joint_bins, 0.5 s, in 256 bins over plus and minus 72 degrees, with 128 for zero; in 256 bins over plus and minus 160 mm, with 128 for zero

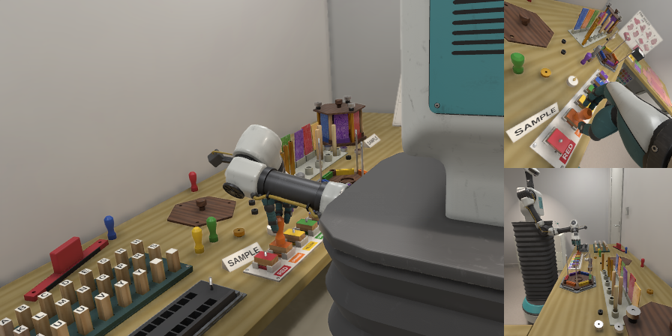R joints 15 -6 82 -42 -90 76, 461 -289 84, -1 1 -100, 21 -98 -1, 32, tips 15 23 124, 23 70 125, 5 70 125, -10 42 59, -22 40 53. Torso joints 451. Base. Camera -100 547 546, 56 -76 -32, -82 -56 -10

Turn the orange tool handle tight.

110 150 160 195 158 30 85 128 129 128 128 128 128 128 128 128 128 127 132 128 127 131 128 128 128 128
